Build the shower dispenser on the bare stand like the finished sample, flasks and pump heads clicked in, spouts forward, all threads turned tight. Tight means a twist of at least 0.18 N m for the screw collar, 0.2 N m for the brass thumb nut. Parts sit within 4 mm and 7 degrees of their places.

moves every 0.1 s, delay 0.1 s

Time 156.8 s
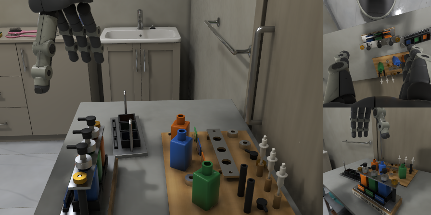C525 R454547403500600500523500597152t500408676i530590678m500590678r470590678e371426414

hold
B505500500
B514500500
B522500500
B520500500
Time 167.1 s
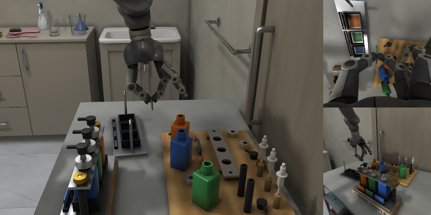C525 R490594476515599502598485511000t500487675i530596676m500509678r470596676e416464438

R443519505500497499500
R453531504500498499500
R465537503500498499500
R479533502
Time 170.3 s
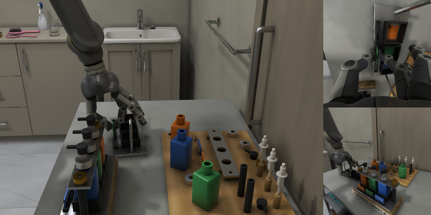C525 R462618478520598504597480516001t500486675i530594676m500510678r470594676e409464450

R505497501t500497500
R505498501m500502500
R503499500i500514493m500503500r500514493
R502499500
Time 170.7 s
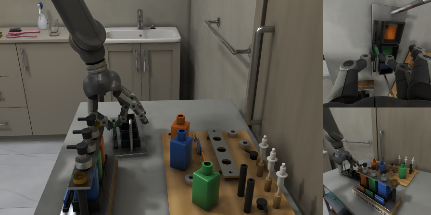C525 R464618479520598504597480516006t500483676i530594676m500512678r470594676e410464449

R501497500m500504500
R501494500m500504501
R500492500i500508495m500501500r500508495
R500494500i500512492r500512492
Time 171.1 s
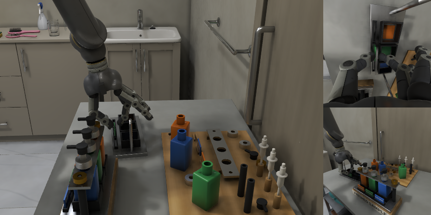C525 R464616479520598504597480516010t500483676i530608670m500516678r470608670e409463448

Ri500513490r500513490
Ri500509492r500509492
Ri500505496r500505496
R500499499t500495500i500503497m500504500r500503497
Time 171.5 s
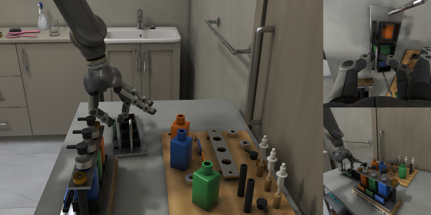C525 R464615479520598504597480516010t500483676i530619662m500516678r470619662e408462447

R505493497500501501500t500486500i500506495m500513500r500506495
R512484495500504501500t500479500m500521500
R529468489500508503500t500474500m500526500
R544458482499512505500t500480500i500503497r500503497
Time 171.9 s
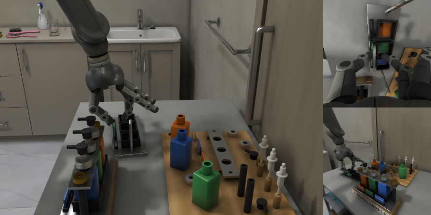C525 R467611478519598503597481513031t500473676i530622660m500526678r470622660e408461444

R555462478500515507500
R559474477500517507500
R560487477500517507500i500503497r500503497
R559496476501516507500
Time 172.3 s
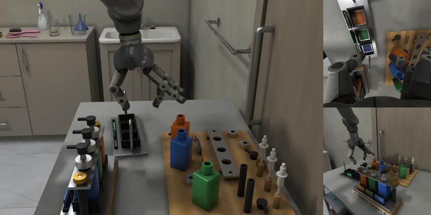C525 R489596469510599500599490491068t500454676i530622660m500545678r470622660e414462436

R552500478501514506500
R542501482501511504500
R526500490501507501500
R512499495500504500500i500504496r500504496
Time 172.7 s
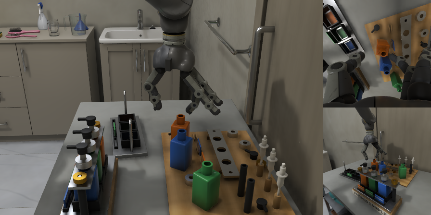C525 R511595459500600500595500470069t500453676i530622660m500545678r470622660e430475434

R504499498
hold
Ri500503497r500503497
hold
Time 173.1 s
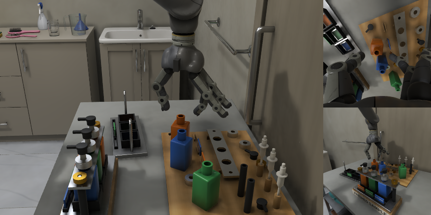C525 R515595458500600500594500467069t500453676i530622660m500545678r470622660e432477434

Ri500503497r500503497
hold
hold
R500512500t500505500m500495500
R500524500
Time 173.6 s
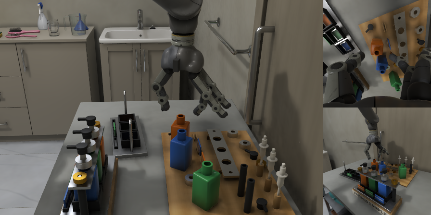C525 R515595458500600500594500467069t500453676i530621660m500545678r470621660e432477434

R500530500t500505500
R500527500t500505500m500495500
R499520499t500505500m500495500
R500513499t500505500m500495500
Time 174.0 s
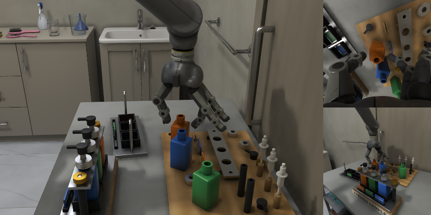C525 R515606458500600500594500467059t500458676i530621661m500540678r470621661e436482435

R500506500t500505500m500495500
Rt500505500m500495500
Rt500505500m500495500
Rt500505500m500495500
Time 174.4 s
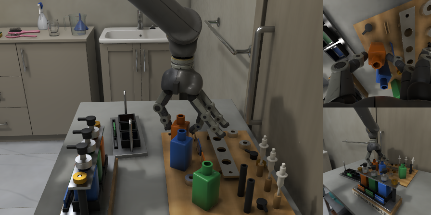C525 R515610458500600500594500467048t500463676i530621661m500534678r470621661e437483436

Rt500505500m500495500
Rt500507498i500503497m500489497r500503497
Rt500523492i500500499m500466486r500500499
Rt500537484i500497503m500447471r500497503
R500495500t500540481i500494504m500443466r500494504
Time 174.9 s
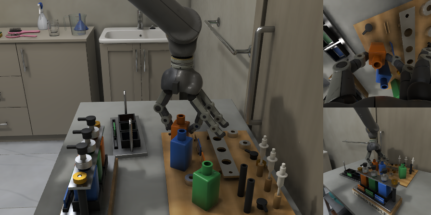C525 R515610458500600500594500467040t500467676i530619662m500531678r470619662e437483436

R500490502t500540481i500494504m500442466r500494504
R502484510i500493505r500493505
R504482521i500492505r500492505
R506487537i500492505r500492505
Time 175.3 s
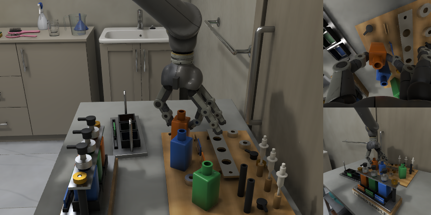C525 R515606460500600500594500467038t500469675i530612667m500530677r470612667e436482436

R508495548i500493504r500493504
R509500553i500493504r500493504
R509502551
R507506543i500495503r500495503
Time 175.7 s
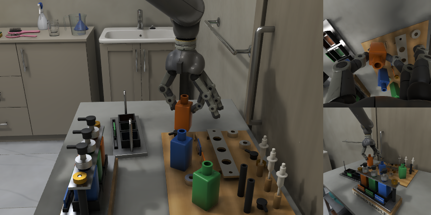C525 R519602479500600500594500467038t500469675i530603673m500531677r470603673e438488446

R506511533
R504515519
R502516508
R500511502
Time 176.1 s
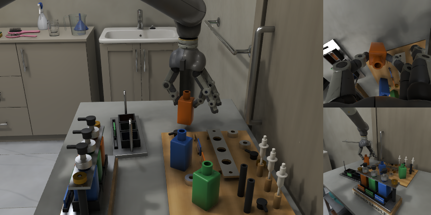C525 R521607494500600499594500467038t500469675i530599675m500530677r470599675e440498454

R500505500
R500504499
R499506499
R499505500
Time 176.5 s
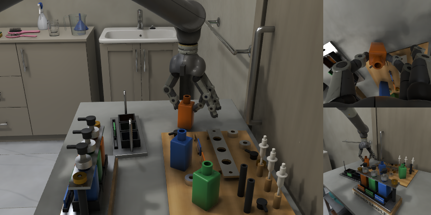C525 R521611494500600500594500467038t500469675i530598675m500530677r470598675e441500454

R500503500
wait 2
Rt500521493m500467487
Rt500499500m500499500
Rt500498500m500501500
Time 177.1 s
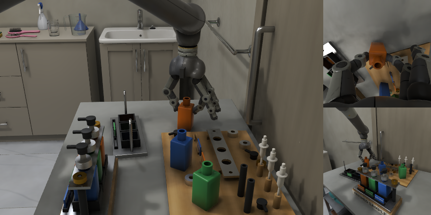C525 R521612494500600500594500467039t500469675i530598675m500531677r470598675e442500454

Rt500498500m500502500
Rt500497500m500503500
Rt500495500i500507496m500504500r500507496
R500500500t500494500i500515491m500504500r500515491
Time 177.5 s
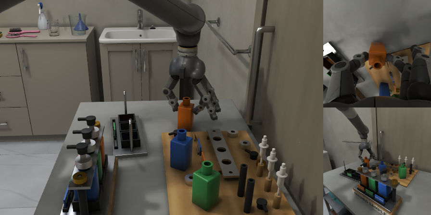C525 R521612494500600500594500467046t500465675i530598675m500534677r470598675e442500454

Rt500495501i500515490r500515490
Rt500497501i500514490r500514490
Ri500512491r500512491
Ri500511492r500511492
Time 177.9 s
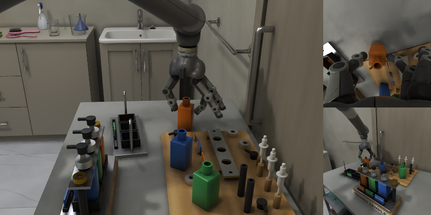C525 R521612494500600500594500467055t500460676i530615665m500537678r470615665e442500454

R500499500i500507494r500507494
R500498500m500501501
R500497500i500503497r500503497
R500493500
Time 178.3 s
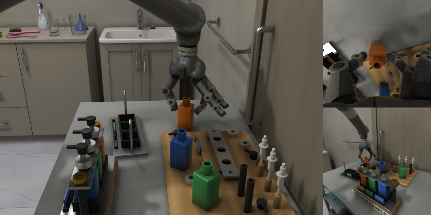C525 R521612494500600500594500467056t500459676i530621660m500538678r470621660e442500454

R500487500
R500480497500499500500
R501472492500498500500i500504496r500504496
R503473479500495499500
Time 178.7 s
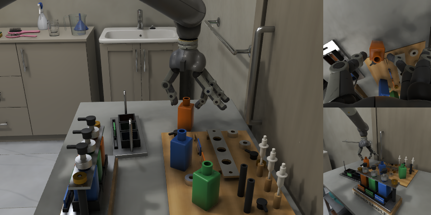C525 R522605494500600500595500468056t500459676i530622660m500539678r470622660e440497454

R506484461499490498500
R509495447499486497500i500503497r500504496
R511501441500484496500
R510510443500484497500i500503497
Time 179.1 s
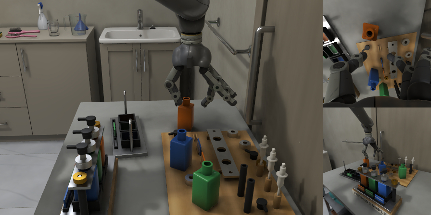C525 R525599476504600500599496485056t500459676i530622660m500539678r470622659e438489445

R508524451499486497500e508500470
R506532464499491498500
R503530480500495499500
R501522492i500503497
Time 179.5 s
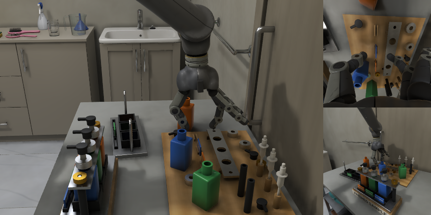C525 R528610456508600500600492503056t500459676i530621660m500539678r470622659e442488432

R500512498
R500505500
Ri500503497
hold
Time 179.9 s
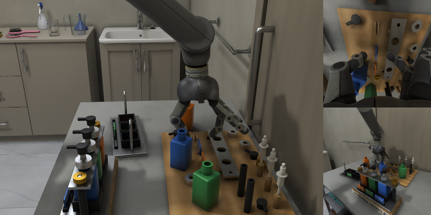C525 R528614455508600501600492504056t500459676i530620662m500539678r470622659e444491431

R500500500i500503497
Ri500503497
Ri500506495
hold
Ri500508493
Ri500503497
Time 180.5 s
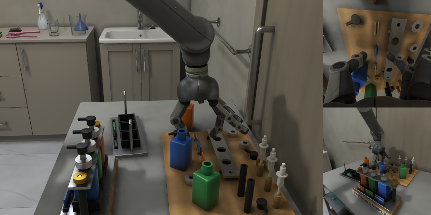C525 R528615455508600500600492503056t500459676i530623659m500539678r470622659e444491431

hold
hold
R500508500500499500500t500508500m500491500r500503497
R500515500t500512500m500487500
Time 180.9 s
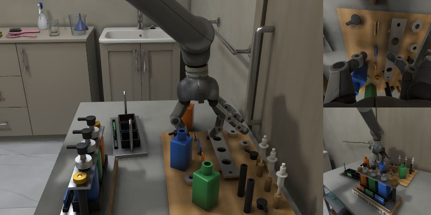C525 R528615455508600501600492504056t500460676i530624657m500538678r470622659e444491431

R500515500t500512500m500487500
R500509500t500512500m500487500
R500504500t500512500m500493500
Rt500505500m500494500
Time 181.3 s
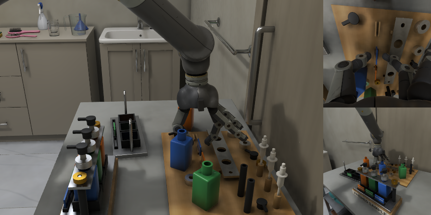C525 R528620455508600501600492504027t500473676i530624657m500523679r470621660e445494431

Rt500505500m500495500
Rt500504499m500492498r500503497
Rt500503500m500496500
Rt500505500m500494500
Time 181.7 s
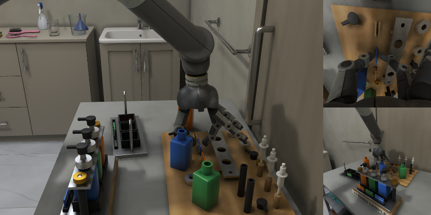C525 R528620455508600501600492504013t500479676i530624657m500516678r470621661e446494431

Rr500504496
Rt500505500m500495500
Rt500505500m500494500
Rt500505500
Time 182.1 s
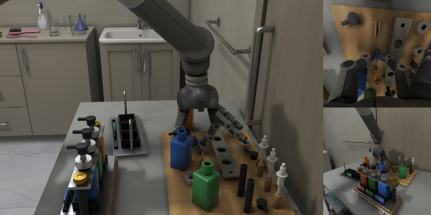C525 R528620455508600501600492504004t500484676i530624657m500511678r470620661e446494431

R499499499t500502500m500499500
R499493499t500503499i500499501m500494497r500504496
R499485500t500506497i500493506m500488494r500501499
R496470501t500509496m500484492r500496503
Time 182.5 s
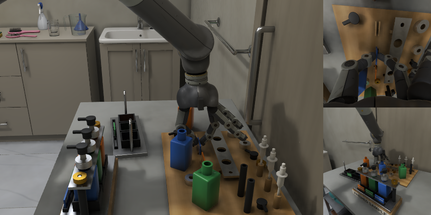C525 R528618455508600501600492504000t500486676i530624658m500509678r470619662e445493431

R488456502500499499500i500492506r500494505
R473448504500498498500t500509496i500492506r500494504
R457449505500498499500i500492506r500496503
R446457507500497499500i500492505r500497502
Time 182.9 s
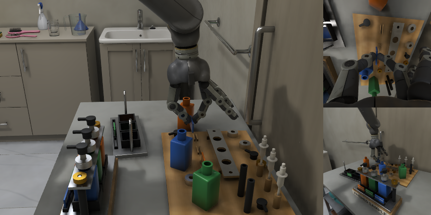C525 R520599457511599501599489506000t500487675i530614665m500508678r470611668e436480430

R441467508500497498500i500492505r500495503
R438481508500497498500i500492505r500497502
R438493508500497499500i500492505r500497502
R439501508500497499500i500492505r500497502
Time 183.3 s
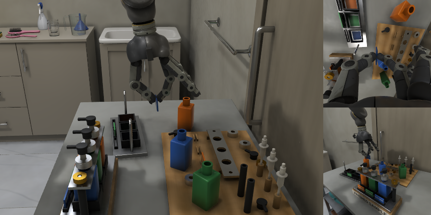C525 R493587460515599502598485511000t500487675i530605671m500509678r470607671e413460428

R442507508500497499500i500494503r500498501
R450521507500497499500
R461536505500498499500
R476544503500499500500i500498501r500498501
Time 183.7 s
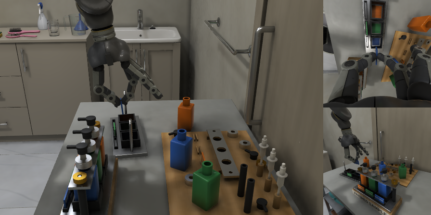C525 R470593464518598503597482515000t500487675i530597675m500509678r470605672e399453429

R488543502
R496536500
R499527500i500499500r500497501
R500515500
